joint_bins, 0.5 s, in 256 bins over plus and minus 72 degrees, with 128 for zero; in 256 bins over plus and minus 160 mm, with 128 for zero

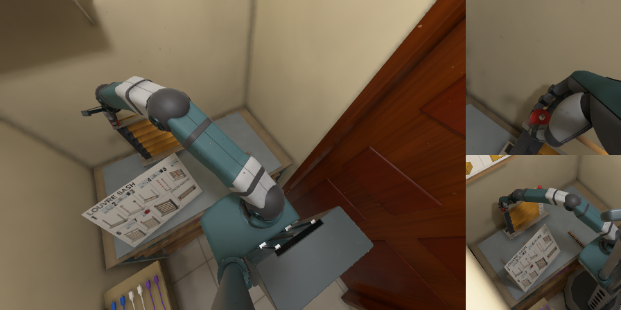R joints -28 48 65 26 28, 711 384 1143, -3 30 -95, 99 11 1, 21, tips 14 29 124, 23 64 126, 3 67 125. Torso joints 759. Base. Camera -1 141 1695, 45 -25 -86, -49 -87 0

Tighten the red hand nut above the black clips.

128 129 124 132 122 18 123 113 134 129 138 132 127 134 130 128 128 128 128
